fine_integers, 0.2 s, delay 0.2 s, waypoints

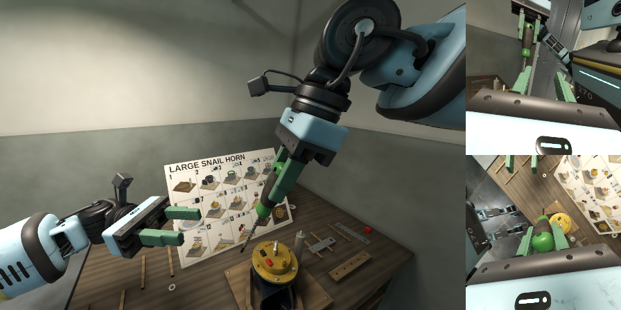R 454 -69 328, 3 33 -94, 100 -5 2, 33. L 440 80 261, -30 -93 21, -95 31 0, 46. Base. Camera 218 0 469, 94 0 -34, 0 -100 0
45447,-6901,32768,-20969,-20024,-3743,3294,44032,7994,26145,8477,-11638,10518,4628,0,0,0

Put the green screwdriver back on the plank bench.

41647,-1501,31568,-20935,-15887,-7547,0,43832,7394,25945,8509,-11748,10523,4628,-5,2,4
